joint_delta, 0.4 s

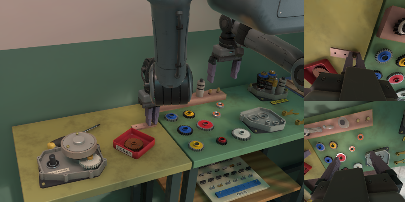R joints 0 -2 -1 101 -9 -101 10, 429 -221 156, 0 0 -100, 0 -100 0, 94. L joints 8 -10 -22 66 25 -75 0, 430 61 21, 0 0 -100, 1 -100 0, 14. Torso joints 646. Base. Camera -480 511 682, 78 -38 -50, -41 -91 5

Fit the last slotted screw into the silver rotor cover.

L500500500500500500500494 B500500500
